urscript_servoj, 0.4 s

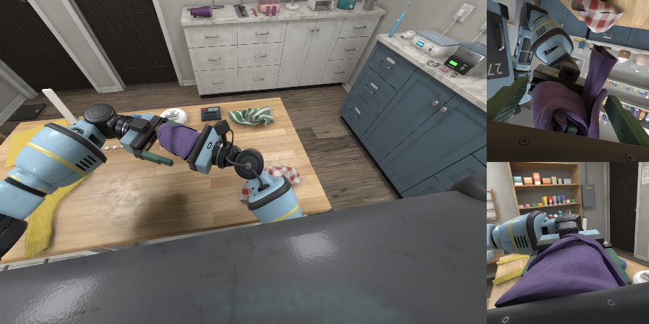R joints 30 -6 -29 109 -121 41 -53, 464 117 1064, 44 89 13, 88 -45 12, 13. L joints 74 38 -59 78 144 -84 -88, 463 106 1035, -43 -89 -15, 90 -44 1, 100. Torso joints 472. Base. Head -10 55. Camera 141 -12 1381, 57 -10 -82, -17 -99 0
servoj([0.5245, -0.1044, -0.4976, 1.9094, -2.1037, 0.7129, -0.9330]) # right
rq_move(225) # right
servoj([1.2899, 0.6560, -1.0355, 1.3599, 2.5124, -1.4607, -1.5296]) # left
rq_move(24) # left
set_torso([0.472])
set_base([0.000, 0.000, 0.0000])
set_head([-0.1722, 0.9582])

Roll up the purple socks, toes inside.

servoj([1.2769, 0.6485, -1.0363, 1.3943, 2.5002, -1.4262, -1.5175]) # left
